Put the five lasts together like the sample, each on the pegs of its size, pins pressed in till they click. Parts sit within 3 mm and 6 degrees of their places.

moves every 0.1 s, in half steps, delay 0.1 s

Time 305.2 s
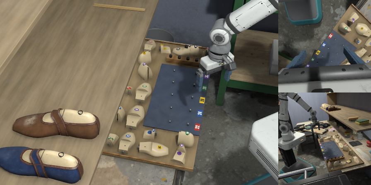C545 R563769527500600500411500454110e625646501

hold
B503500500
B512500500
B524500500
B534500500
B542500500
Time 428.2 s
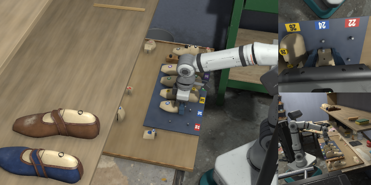C545 R541821546500600500479501402043e626734524

R500500500
R500500500
R498504499
R498506499498500499500
R497506500
R499504502500500500510
hold
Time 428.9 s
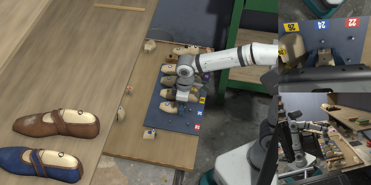C545 R540823546501600500479500402043e625734524

R500502500
hold
R500496500
R500478500
R498456499500498500500
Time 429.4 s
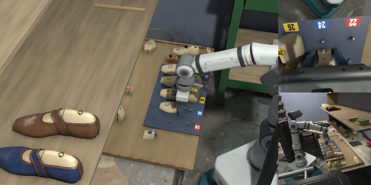C545 R540822546501600500479500402053e626734524

R491432489500486500500
R482420479500470500475
R466432462500448500500
R454458452500430500500
R450484445500420500500
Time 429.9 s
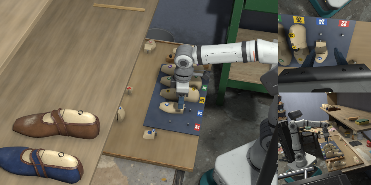C545 R535806540501600501506501400047e625734524

R450500445499416502500
R451510446499412502500
R453516448499412502500
R453522448500414500500
R451526446500420500500
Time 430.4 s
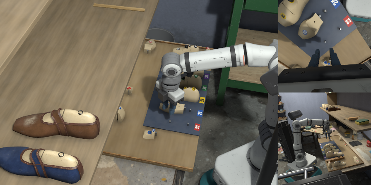C545 R522807526500600501575500433028e613736523

R454526449499432502500
R460526454499446502500
R469522465500464500500
R477516475500480500500
R489506488
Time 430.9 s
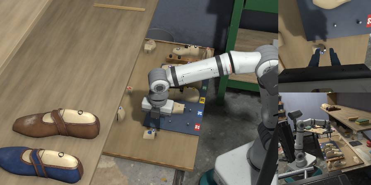C545 R512813514501600501597500477028e603739520

R497502497
hold
hold
R500512500
R500526500
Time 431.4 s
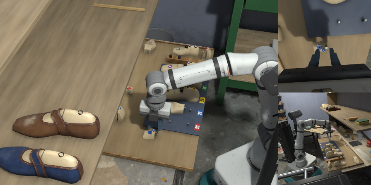C545 R511815513500600501598500479028e602739520

R500532500
R500526500
R500518500
R500510500
R500504500
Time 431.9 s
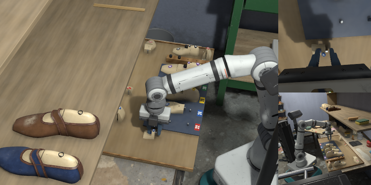C545 R511821513500600501598500479028e601739520

hold
R500500500500500500472
hold
hold
hold
hold
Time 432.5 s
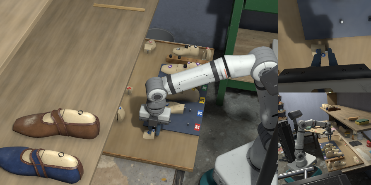C545 R511821513500600501598500479018e601739520

hold
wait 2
R508480507
R517462517
R536448537
R556448557
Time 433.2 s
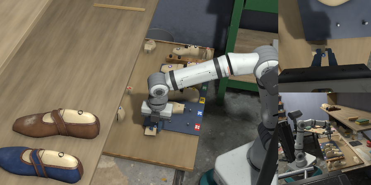C545 R515815517500600501598500479017e606738521

R571452571500502500500
R576462575
R577478576501502498500
R580492576
R572508569
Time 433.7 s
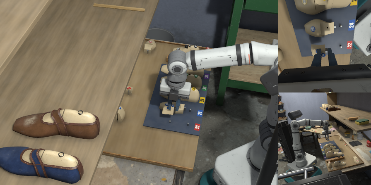C545 R534806536500600500597500477017e626734523

R559518557501502498500
R536526537
R518526519
R508518507
hold
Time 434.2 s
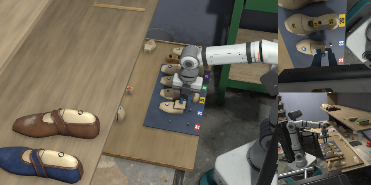C545 R543812545501600501597499477017e631734523

hold
hold
R493504502500498500500
R489510504
R492512503
R499506502
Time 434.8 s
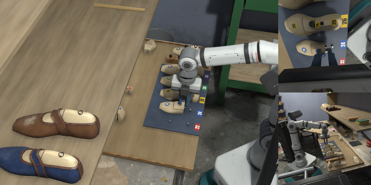C545 R542814546501600501597499477017e629734523

R501502498
hold
R500500500
hold
R500500500500500500510
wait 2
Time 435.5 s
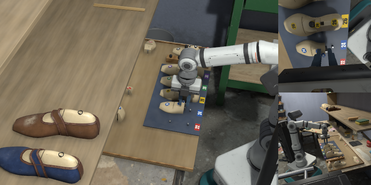C545 R542814546501600501597499477018e630734523

hold
R500496500
R497480500
R490460499
R466446497502500504500
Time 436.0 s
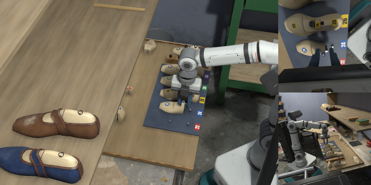C545 R542811546501600501597499477027e630734523

R436446494502502510528
R410466490502502515500
R396492488504502520500
R389510490506504524500
R389518493506504527500
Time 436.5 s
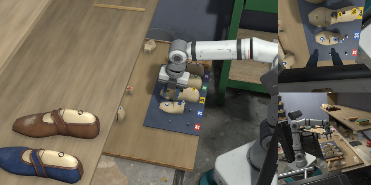C545 R521803543489599504596512476045e618735525

R391522494505504528500
R390526491505504528500
R391522487505504528500
R394516481504504525500
R405506481504502520500
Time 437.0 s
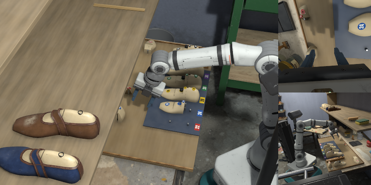C545 R493808541466594509590535474055e602739525

R421502481501502514500
R444500485501500508500
R463500491500500506500
R481500494
hold
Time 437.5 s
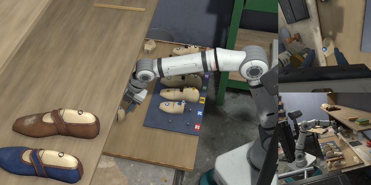C545 R476809537458590510586543473055e593742525

hold
hold
R500514500496500483500
R500528500494500468500
R496536502490500460500
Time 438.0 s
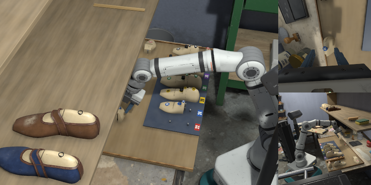C545 R476812537468594508590533472055e587745526

R500532500490500460500
R499532502490500460500
R500530500492498464500
R502528501494498476500
R502526501
